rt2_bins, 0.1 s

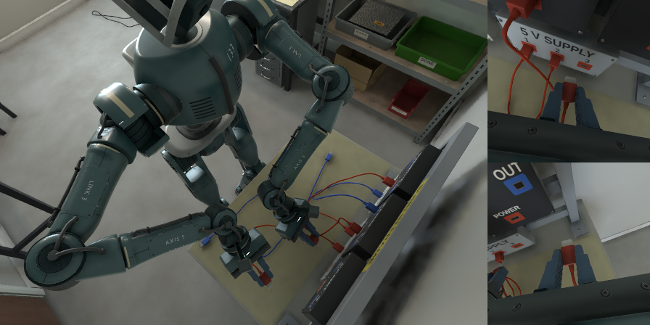R 483 -251 197, 66 -8 -75, -15 -99 -2, 20. L 514 -74 126, 66 10 -75, 13 -99 -1, 20. Base. Camera 541 -296 945, -37 30 -88, 74 67 -8

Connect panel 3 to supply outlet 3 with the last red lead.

0 131 131 130 128 128 136 233 134 123 117 129 128 121 233 128 128 128
